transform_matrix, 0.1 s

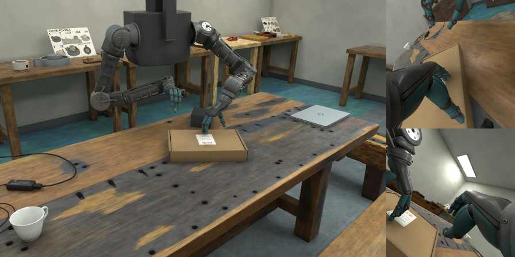R 339 -95 173, 66 -33 -67, 66 -17 74, 40, tips 14 19 124, 21 74 125, 3 75 125, -13 75 122. L 444 57 75, 2 10 -99, 10 99 10, 96, tips 15 10 124, 21 -104 125, 4 -102 125, -13 -105 121. Base. Camera 1699 -916 711, -77 52 -38, 55 83 3
right matrix: 0.357 0.657 0.664 0.339 0.928 -0.167 -0.333 -0.095 -0.108 0.735 -0.669 0.173; gripper: 0.040; thumb: 0.014 0.019 0.124; index: 0.021 0.074 0.125; middle: 0.003 0.075 0.125; ring: -0.013 0.075 0.122
left matrix: -0.995 0.098 0.025 0.444 0.100 0.990 0.100 0.057 -0.015 0.102 -0.995 0.075; gripper: 0.096; thumb: 0.015 0.010 0.124; index: 0.021 -0.104 0.125; middle: 0.004 -0.102 0.125; ring: -0.013 -0.105 0.121
base: 0.000 0.000 0.000

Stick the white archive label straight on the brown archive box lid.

right matrix: 0.356 0.658 0.663 0.337 0.928 -0.167 -0.333 -0.094 -0.108 0.734 -0.670 0.172; gripper: 0.041; thumb: 0.015 0.019 0.124; index: 0.021 0.075 0.125; middle: 0.004 0.075 0.125; ring: -0.013 0.074 0.122
left matrix: -0.994 0.107 0.009 0.438 0.107 0.985 0.138 0.061 0.006 0.138 -0.990 0.071; thumb: 0.016 0.010 0.124; middle: 0.006 -0.099 0.127; ring: -0.012 -0.105 0.121
